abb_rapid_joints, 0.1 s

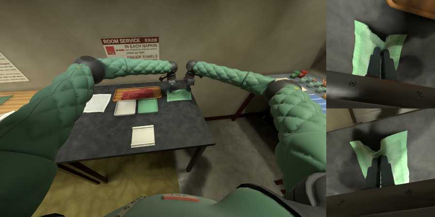R joints 75 46 -83 85 80 -85 -51, 883 -316 872, 0 0 -100, -100 -1 0, 4. L joints 90 5 -106 68 95 -74 -27, 880 -166 872, 1 0 -100, 100 1 1, 5. Torso joints 681. Base. Head -7 46. Camera 147 -15 1440, 68 -8 -73, -12 -99 0
T_ROB_R: MoveAbsJ [75.5,45.5,-82.8,85.4,79.8,-85.4,-51.0], vmax, fine, tool0;
T_ROB_R: g_MoveTo 4.2;
T_ROB_L: MoveAbsJ [89.7,4.7,-106.1,68.1,95.1,-74.1,-26.6], vmax, fine, tool0;
T_ROB_L: g_MoveTo 4.5;
Set_torso [681.0];
Set_base [0.0,0.0,0.0];
Set_head [-7.0,45.8];

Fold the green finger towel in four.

T_ROB_R: MoveAbsJ [76.3,45.8,-82.3,86.1,80.2,-86.8,-50.8], vmax, fine, tool0;
T_ROB_R: g_MoveTo 0.0;
T_ROB_L: MoveAbsJ [90.6,5.0,-105.3,68.9,95.4,-75.3,-26.4], vmax, fine, tool0;
T_ROB_L: g_MoveTo 0.0;
Set_base [0.1,0.2,0.0];
